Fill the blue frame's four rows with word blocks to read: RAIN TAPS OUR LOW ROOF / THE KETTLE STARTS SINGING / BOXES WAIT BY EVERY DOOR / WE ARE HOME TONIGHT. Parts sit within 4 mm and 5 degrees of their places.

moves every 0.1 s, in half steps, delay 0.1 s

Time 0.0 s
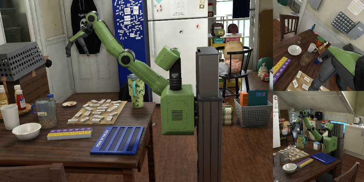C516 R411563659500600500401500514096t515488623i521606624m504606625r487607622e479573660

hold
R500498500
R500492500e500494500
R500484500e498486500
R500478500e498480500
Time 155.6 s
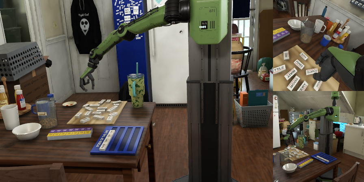C516 R414626713519597487402519494030t515524625i524569625m506569626r490541566e483539692

B451503427
B455503432
B461502440
B469502454
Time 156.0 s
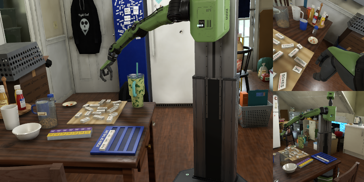C516 R441626767516597482403519515030t515524625i524569625m506569626r490541566e503539732

R496498492 B479501469
B490501486
R493498489 B497500500
B496500507
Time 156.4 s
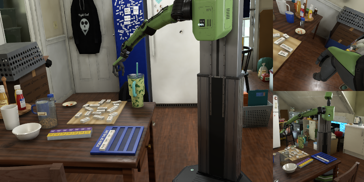C516 R458626791514597481405518524030t515524625i524569625m506569626r490541566e516539749

B492500512
B488500516
R506500506 B484500521
R502500501 B480500526
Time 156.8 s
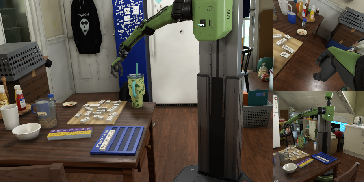C516 R454626787515597481404519522030t515524625i524569625m506569626r490541566e515539748

B477500532
B474500537
B470499541
B466499546
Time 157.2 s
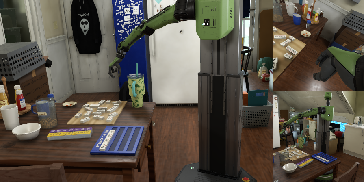C516 R450626782516597483403519514030t515524625i524569625m506569626r490541566e513539748

B463499550
R500500500 B460498553
B457498559
B454497562
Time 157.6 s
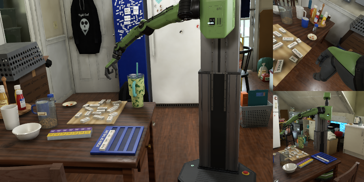C516 R444626774518597485402519500030t515524625i524569625m506569626r490541566e511539748

R500500500 B452497565
B449497569
B446496571
R500500500 B444496575
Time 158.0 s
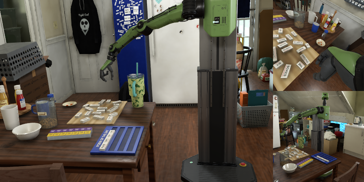C516 R438626759521597489403518483030t515524625i524569625m506569626r490541566e508539747

B442496577
R500500500 B440495578
B437495582
B436495584
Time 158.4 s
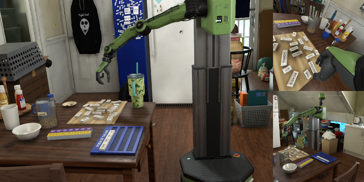C516 R434626739523597494411519459030t515524625i524569625m506569626r490541566e505539744

R500500500 B435495584
B434494588
B432494589
B432494589
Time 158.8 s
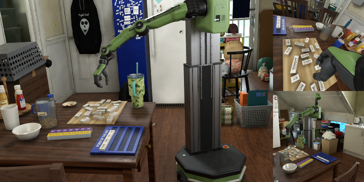C516 R434626721524597499421519441030t515524625i524569625m506569626r490541566e503539742

B431494589
B431493590
B430493591
B430493590
